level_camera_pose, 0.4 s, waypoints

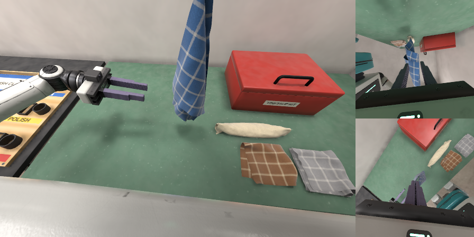R 56 20 303, 2 98 17, 43 15 -89, 2. L -118 285 312, 98 17 -5, 5 0 100, 39. Base. Head 6 54. Camera 1268, 0 81 58, 100 0 0
R514505326502598517543515411002 L471571328598517495505500600039 B500500500 E500500

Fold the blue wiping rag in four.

R514505325502599517564512424000
